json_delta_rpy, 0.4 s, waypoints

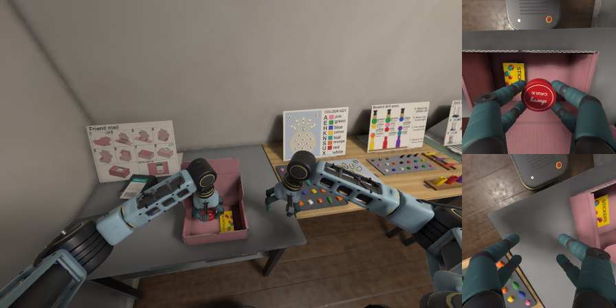R 416 -239 913, 0 9 -100, 38 92 9, 58, tips 19 -37 131, 19 37 131, -19 37 131, -19 -37 131. L 443 26 893, -1 1 -100, 4 100 1, 36, tips 19 25 130, 19 -26 131, -19 -27 131, -19 26 131. Base. Camera 137 -15 1445, 75 -11 -66, -15 -99 0

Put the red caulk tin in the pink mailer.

{"right": {"position": {"x": 0.1, "y": 0.9, "z": 0.1}, "thumb": {"thumb_x": 0.0, "thumb_y": 0.6, "thumb_z": 0.0}, "index": {"index_x": 0.0, "index_y": 0.3, "index_z": -0.2}, "middle": {"middle_x": 0.0, "middle_y": 0.9, "middle_z": -0.7}, "ring": {"ring_x": 0.0, "ring_y": 0.2, "ring_z": 0.0}}, "left": {"position": {"x": 38.9, "y": 9.2, "z": -68.9}, "rotation": {"roll": -0.4, "pitch": -0.6, "yaw": -0.6}, "grip": 0.19, "thumb": {"thumb_x": -0.1, "thumb_y": -8.3, "thumb_z": -2.1}, "index": {"index_x": 0.0, "index_y": 14.5, "index_z": -3.9}, "middle": {"middle_x": 0.0, "middle_y": 14.8, "middle_z": -4.1}, "ring": {"ring_x": 0.0, "ring_y": -13.8, "ring_z": -4.0}}}
